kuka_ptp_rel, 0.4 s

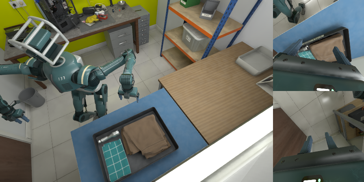R joints 118 64 -124 123 91 -68 31, 402 -254 123, 14 8 -99, -44 90 1, 44. L joints 81 141 -59 125 111 -104 -8, 110 512 262, 4 0 -100, -4 100 0, 105. Torso joints 361. Base. Camera 502 697 1021, -52 -17 -84, -25 97 -4

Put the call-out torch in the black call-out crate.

R: PTP_REL {A1 -0.17, A2 -0.04, A3 -0.09, A4 -0.07, A5 -0.15, A6 0.18, A7 -0.01}
L: PTP_REL {A1 5.53, A2 5.29, A3 -0.28, A4 -3.63, A5 -2.22, A6 -5.68, A7 0.74}
L: GRIP(110.0)
SET_torso({t1 1.2})
